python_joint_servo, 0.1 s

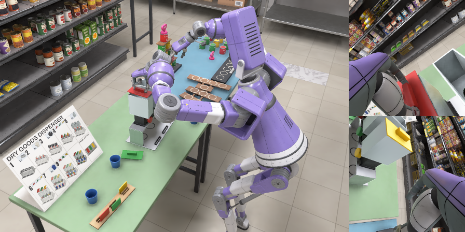R joints 149 60 -110 100 97 -52 -22, 587 -241 310, 31 -22 -92, 57 82 0, 38, tips 15 10 125, 15 83 126, 6 44 74, -10 40 66. L joints 134 42 -86 103 65 -89 62, 586 165 330, 4 11 -99, -99 -10 -5, 30, tips 15 -15 124, 15 -74 125, 7 -45 63, -10 -43 56. Torso joints 388. Base. Camera -162 1286 1248, 34 -70 -63, -89 -46 3
right.servo_j([2.608, 1.046, -1.923, 1.753, 1.688, -0.901, -0.377])
right.gripper.move(0.038)
right.move_thumb(0.015, 0.010, 0.125)
right.move_index(0.015, 0.083, 0.126)
right.move_middle(0.006, 0.044, 0.074)
right.move_ring(-0.010, 0.040, 0.066)
left.servo_j([2.346, 0.741, -1.498, 1.790, 1.135, -1.561, 1.083])
left.gripper.move(0.030)
left.move_thumb(0.015, -0.015, 0.124)
left.move_index(0.015, -0.074, 0.125)
left.move_middle(0.007, -0.045, 0.063)
left.move_ring(-0.010, -0.043, 0.056)
torso.move(0.388)
base.move(0.000, 0.000, 0.000)

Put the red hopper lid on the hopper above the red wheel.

right.move_ring(-0.010, 0.040, 0.065)
left.servo_j([2.341, 0.742, -1.499, 1.798, 1.130, -1.561, 1.091])
left.gripper.move(0.014)
left.move_thumb(0.016, -0.030, 0.122)
left.move_index(0.017, -0.059, 0.122)
